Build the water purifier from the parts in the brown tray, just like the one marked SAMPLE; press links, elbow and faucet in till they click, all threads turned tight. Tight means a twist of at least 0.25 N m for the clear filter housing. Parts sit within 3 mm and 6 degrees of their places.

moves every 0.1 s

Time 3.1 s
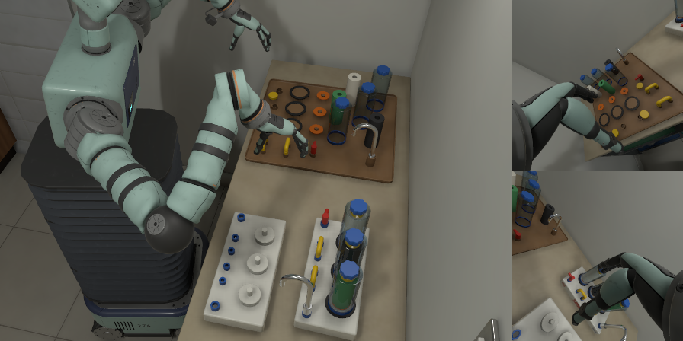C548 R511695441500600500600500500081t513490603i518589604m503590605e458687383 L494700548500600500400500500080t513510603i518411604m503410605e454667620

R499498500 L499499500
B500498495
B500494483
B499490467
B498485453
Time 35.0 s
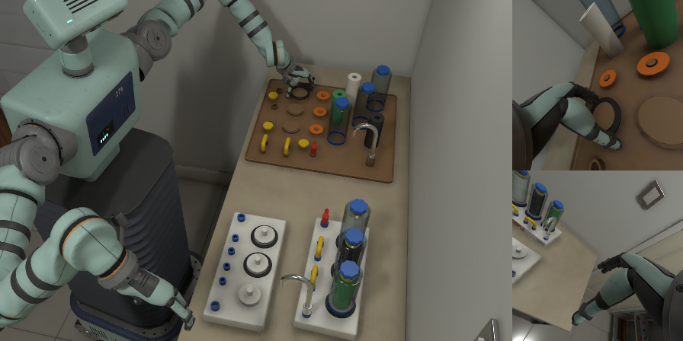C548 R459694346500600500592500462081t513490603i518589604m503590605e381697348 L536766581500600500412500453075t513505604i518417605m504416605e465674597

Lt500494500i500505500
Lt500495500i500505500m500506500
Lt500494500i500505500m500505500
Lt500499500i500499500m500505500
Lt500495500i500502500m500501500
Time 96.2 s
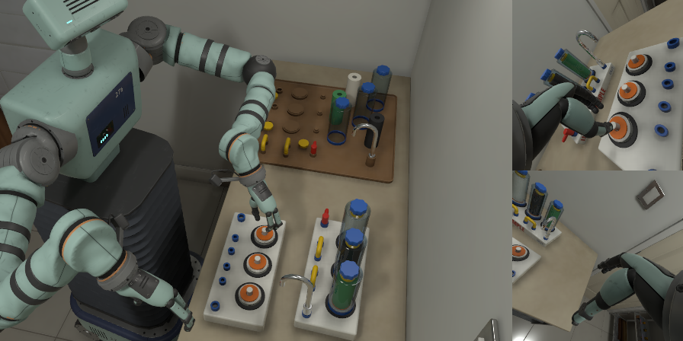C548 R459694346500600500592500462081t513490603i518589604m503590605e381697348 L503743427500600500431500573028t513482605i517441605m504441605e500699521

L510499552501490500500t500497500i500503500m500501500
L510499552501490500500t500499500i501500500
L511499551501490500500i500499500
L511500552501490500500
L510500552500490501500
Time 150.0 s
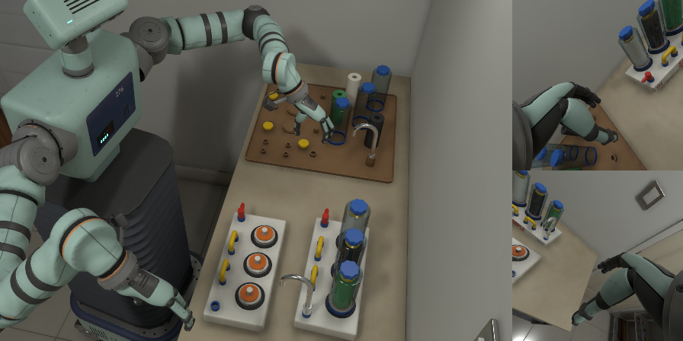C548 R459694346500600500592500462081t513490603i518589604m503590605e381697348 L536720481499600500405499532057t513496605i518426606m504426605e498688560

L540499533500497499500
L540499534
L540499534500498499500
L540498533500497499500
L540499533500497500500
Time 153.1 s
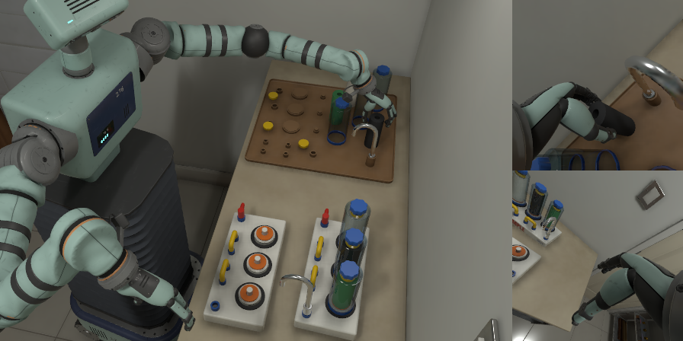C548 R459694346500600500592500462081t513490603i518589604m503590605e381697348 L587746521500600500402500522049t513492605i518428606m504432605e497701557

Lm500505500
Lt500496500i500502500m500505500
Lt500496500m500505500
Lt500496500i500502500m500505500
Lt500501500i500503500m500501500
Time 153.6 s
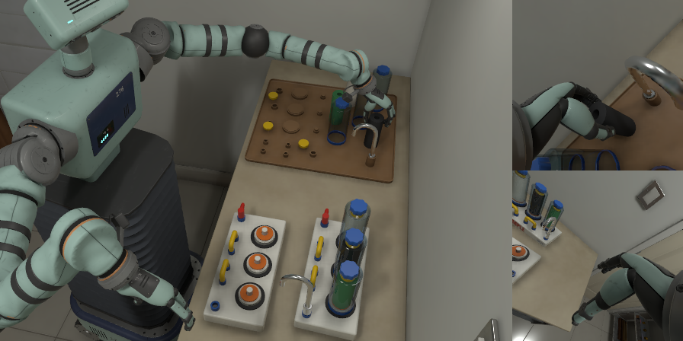C548 R459694346500600500592500462081t513490603i518589604m503590605e381697348 L587746521500600500402500522042t513488605i518430606m504437606e497701557

Li500503499
Li500504499
Li500505500
Li500505500
Li500505500
Li500505500
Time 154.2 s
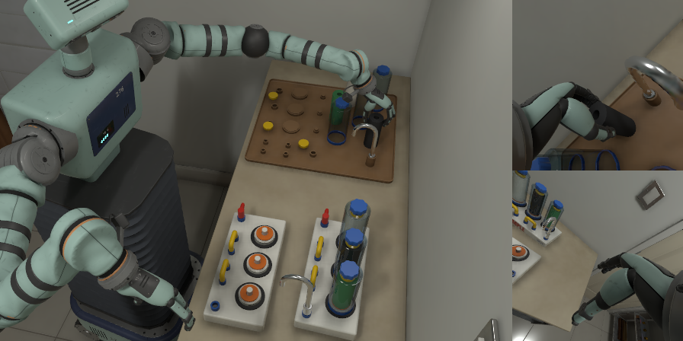C548 R459694346500600500592500462081t513490603i518589604m503590605e381697348 L587746521500600500402500522040t513490605i518438605m504437606e497701557

Lt500497499i500502499m500502499
Lt500489499i500505499m500504499
Lt501483497i500508498m500506498
Lt501483497i499510498
L498496501t501483497i499511498m500507498
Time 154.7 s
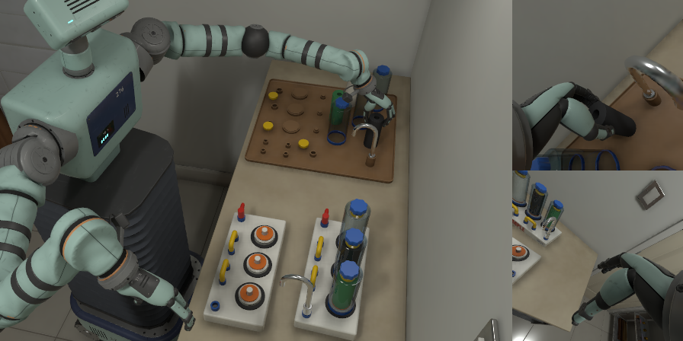C548 R459694346500600500592500462081t513490603i518589604m503590605e381697348 L587746521500600500402500522036t513487604i518439605m503439605e497701557

L498487501i499512498
L499476500
L499463500
L499451500
L498446501
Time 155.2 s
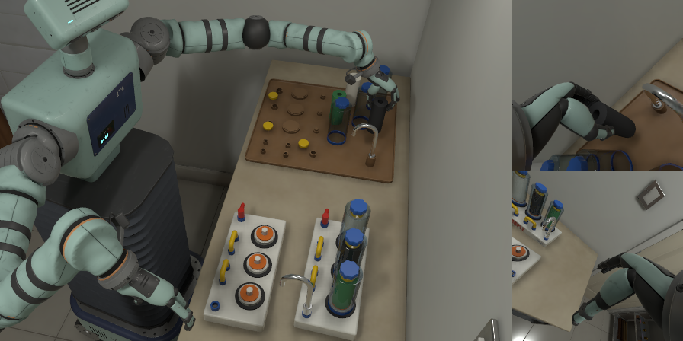C548 R459694346500600500592500462081t513490603i518589604m503590605e381697348 L587728521500600500402500522036t513488604i517439605m503439605e498694558

L498446501
L499445500
L497447497
L487459486500501500500
L477473473500502500500
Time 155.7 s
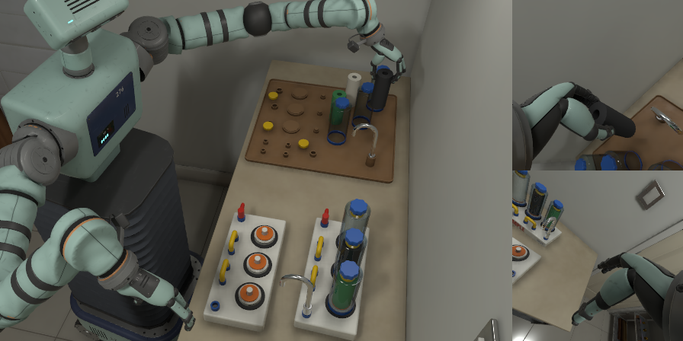C548 R459694346500600500592500462081t513490603i518589604m503590605e381697348 L584703516501600500403501523036t513488604i517439605m503439605e499682556

L471486465500503500500
L468494460500504501500
L466499458500504501500e501499497
L466500458499504500500
L466499458499504500500
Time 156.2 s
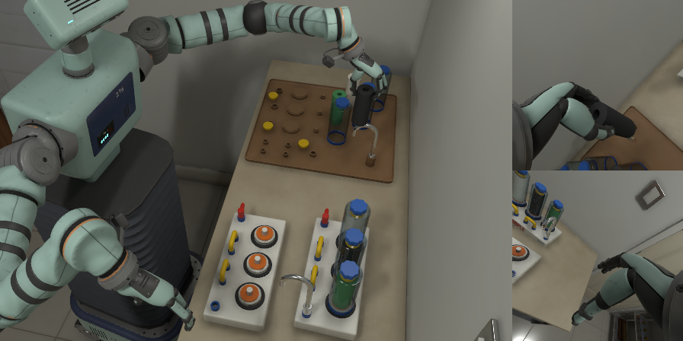C548 R459694346500600500592500462081t513490603i518589604m503590605e381697348 L566701494501600500404501529036t513488604i517439605m503439605e499681556

L466499458499504501500
L466499458499504501500
L466499458500504501500
L466498459500504500500
L466498459500504500500
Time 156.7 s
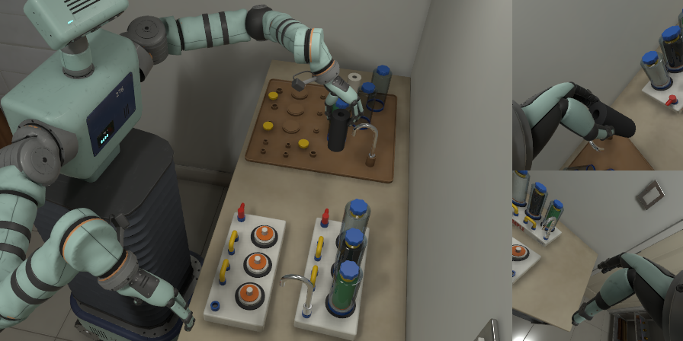C548 R459694346500600500592500462081t513490603i518589604m503590605e381697348 L548701470501600500407501536036t513488604i517439605m503439605e501680547

L467499459500504501500
L467498459499504501500
L467498460499504500500
L467498460500504500500
L466498460500504500500
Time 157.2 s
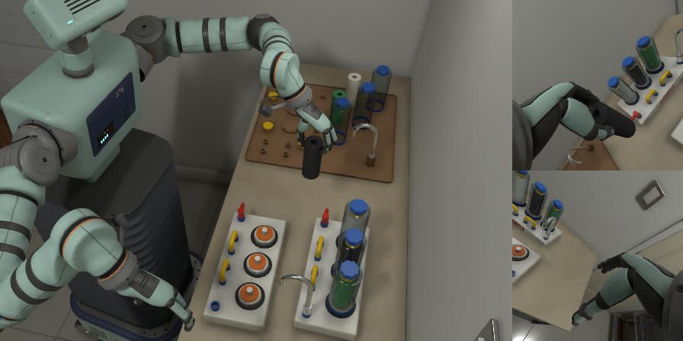C548 R459694346500600500592500462081t513490603i518589604m503590605e381697348 L530701447500600500410500543036t513488604i517439605m503439605e503677531

L466498459499504500500
L467498460499504500500
L467498460499503500500
L467498460500503501500
L467498460500504500500
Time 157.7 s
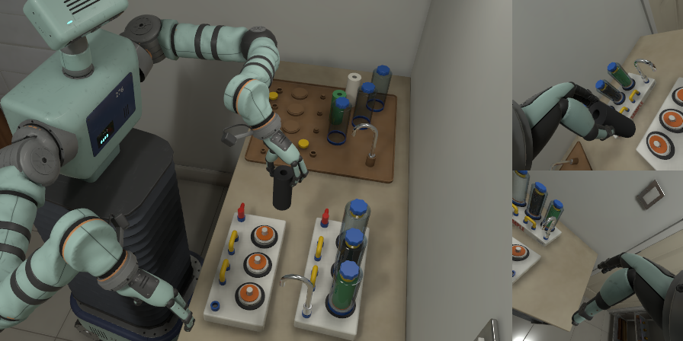C548 R459694346500600500592500462081t513490603i518589604m503590605e381697348 L512701424500600501413499549036t513488604i517439605m503439605e500673510

L467498460499504500500e486502461
L469502462499504500500e484504462
L477518473499503500500
L485535485
L493545494499501500500
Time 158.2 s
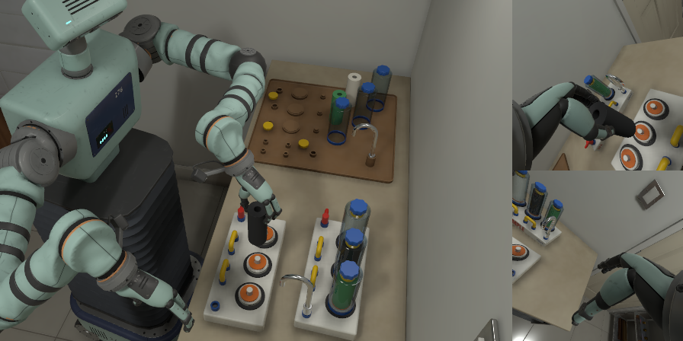C548 R459695345500600500592500462081t513490603i518589604m503590605e381697348 L499712408500600500415500553036t513488604i517439605m503439605e493678494

L499545500
L500538502
L499527502
L498513501
hold
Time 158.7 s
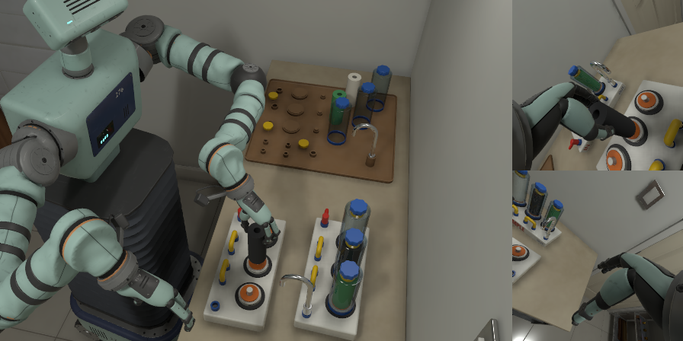C548 R459694346500600500592500462081t513490603i518589604m503590605e381697348 L499728408500600500415500553036t513488604i517439605m503439605e493689495

L499498502
hold
hold
hold
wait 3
L500499502499500500500
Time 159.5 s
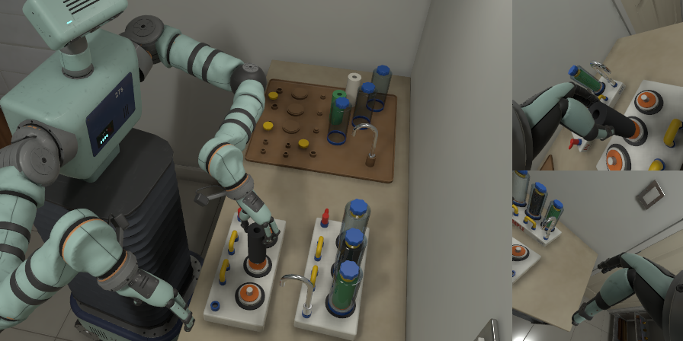C548 R459694346500600500592500462081t513490603i518589604m503590605e381697348 L499728408500600500415500553036t513488604i517439605m503439605e493689495

L501500503498500501500
L500501503498500501500
L500501502
L500503502
L499506501
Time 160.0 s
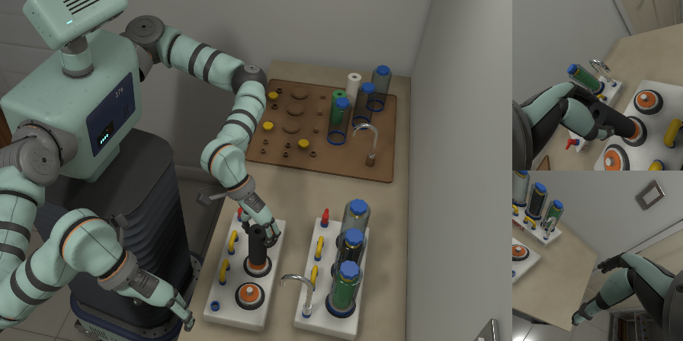C548 R459694346500600500592500462081t513490603i518589604m503590605e381697348 L500729408499600497416500553036t513488604i517439605m503439605e494690496

L499508501
L499508502
L499504502
hold
hold
L499499501t500487498i500509498m500505499
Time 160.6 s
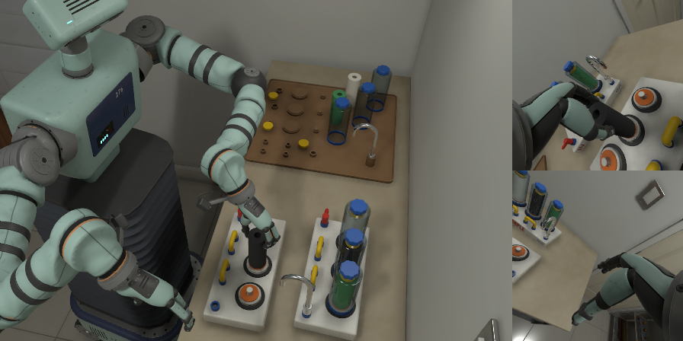C548 R459694346500600500592500462081t513490603i518589604m503590605e381697348 L500733408499600497415500553036t513488604i517439605m503439605e494693496

Lt500496500i500503500m500502500
Lt500501500i500499500m500499500
Lt500501500i500499500
L500498502t500501500i500498500m500498500
Lt500502500i500498500m500497500
Lt500505500i500493500m500493500
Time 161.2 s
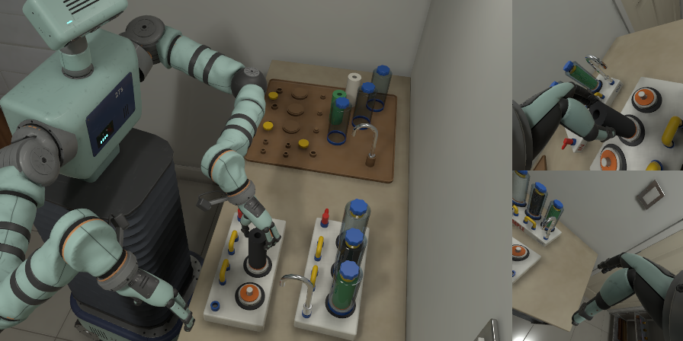C548 R459694346500600500592500462081t513490603i518589604m503590605e381697348 L500733408499600497416500553041t512490604i518437606m503437605e494693496

Lt500505500i500492500m500492500
Lt500503500
Lt500499500
Lt500499500
hold
L499496501
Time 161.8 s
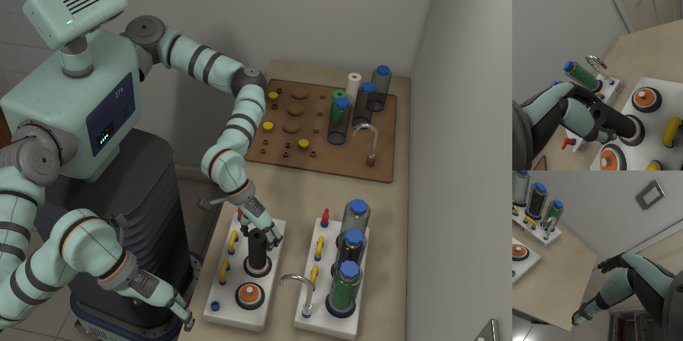C548 R459694346500600500592500462081t513490603i518589604m503590605e381697348 L500733408499600497415500553052t512494604i518429606m503429605e494693496

L499488501
L500477503t500502500i500497500m500497500
L502466508500498500500
L506461516500496500500
L512469530500493500500
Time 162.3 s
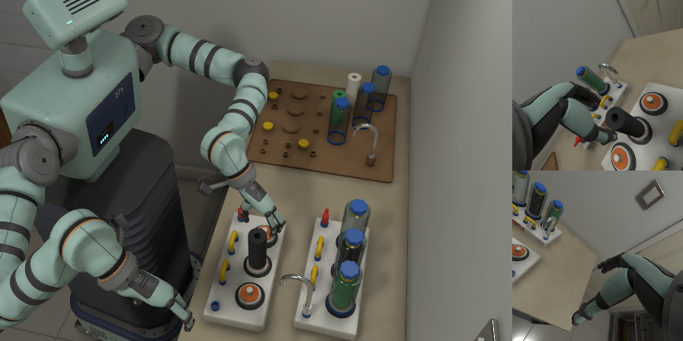C548 R459694346500600500592500462081t513490603i518589604m503590605e381697348 L501720411499600497414501551056t512495604i518426606m503426605e495685498

L519481542500490500500
L522490547501489500500
L522496548501488500500
L522498549501488500500
L522499549501488501500
